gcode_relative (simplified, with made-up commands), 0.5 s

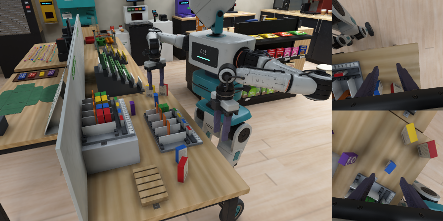R 279 -276 148, 0 1 -100, -99 -14 0, 76. L 328 341 163, 1 0 -100, 24 97 0, 54. Base. Camera 912 887 706, -45 -75 -49, -85 53 -3

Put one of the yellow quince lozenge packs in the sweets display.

T1 G91 G1 X-19.9 Y-94.1 Z-9.2 A0.2 B-0.2 C-42.2 S75.8
